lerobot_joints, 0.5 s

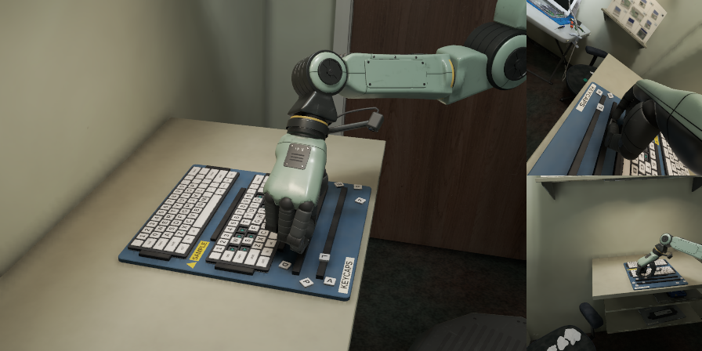R joints -57 18 78 29 -72 -52, 302 539 23, 0 0 -100, -28 96 0, 2, tips 22 40 130, 24 68 131, 8 53 84, -13 48 74. Torso joints 728. Base. Camera -91 1157 537, 53 -70 -47, -80 -61 0
{"j1.pos": -57.1, "j2.pos": 18.3, "j3.pos": 78.2, "j4.pos": 28.7, "j5.pos": -72.5, "j6.pos": -52.3, "grip.pos": 2, "thumb_x.pos": 22.0, "thumb_y.pos": 39.5, "thumb_z.pos": 129.6, "index_x.pos": 24.4, "index_y.pos": 68.3, "index_z.pos": 131.1, "middle_x.pos": 8.5, "middle_y.pos": 52.9, "middle_z.pos": 83.7, "ring_x.pos": -13.3, "ring_y.pos": 48.3, "ring_z.pos": 74.3, "t1.pos": 727.8, "forward.pos": 0.0, "left.pos": 0.0, "turn_left.pos": 0.0}

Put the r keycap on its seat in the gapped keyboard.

{"j1.pos": -59.3, "j2.pos": 15.5, "j3.pos": 83.5, "j4.pos": 10.3, "j5.pos": -63.2, "j6.pos": -17.1, "grip.pos": 0, "thumb_x.pos": 23.0, "thumb_y.pos": 46.5, "thumb_z.pos": 125.6, "index_x.pos": 25.3, "index_y.pos": 62.1, "index_z.pos": 128.0, "middle_x.pos": 8.5, "middle_y.pos": 53.0, "middle_z.pos": 76.9, "ring_x.pos": -13.3, "ring_y.pos": 49.8, "ring_z.pos": 68.6, "t1.pos": 727.8, "forward.pos": -0.1, "left.pos": 0.0, "turn_left.pos": 0.0}
